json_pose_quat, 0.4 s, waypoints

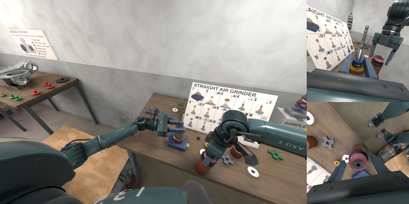R 387 -134 111, -1 0 -100, -87 50 1, 75. L 477 2 143, 22 -98 0, -98 -22 0, 34. Base. Camera 111 28 557, 75 26 -61, 33 -95 0
{"right": {"position": [0.387, -0.134, 0.111], "rotation": [0.002, 0.502, -0.865, -0.002], "gripper": 0.075}, "left": {"position": [0.477, 0.002, 0.143], "rotation": [0.442, 0.553, -0.440, 0.553], "gripper": 0.034}, "base": [0.000, 0.000, 0.000]}

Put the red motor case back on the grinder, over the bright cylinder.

{"right": {"position": [0.387, -0.134, 0.102], "rotation": [0.001, 0.503, -0.864, -0.002]}, "left": {"position": [0.477, 0.003, 0.144], "rotation": [0.442, 0.554, -0.439, 0.552], "gripper": 0.044}}
